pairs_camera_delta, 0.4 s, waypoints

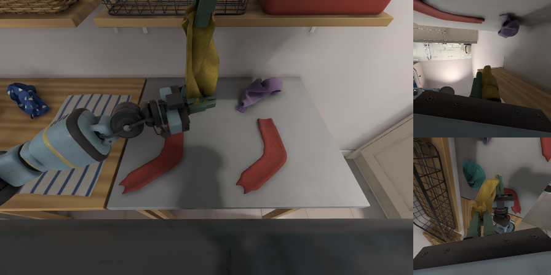R -10 -197 253, -29 21 93, 33 94 -11, 7. L 10 -95 429, 94 -25 24, -33 -88 34, 4. Base. Head 0 56. Camera 468, 0 -56 -83

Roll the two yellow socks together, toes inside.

R: position x=+1 y=+8 z=+9 rotation rx=-1.1 ry=-1.1 rz=+0.4 grip=+1 | L: position x=+0 y=+0 z=+0 rotation rx=-34.2 ry=+9.4 rz=-8.8 grip=-4 | base forward=+0 left=+0 turn_left=+0.0 | head pan=-0.1 tilt=-0.2
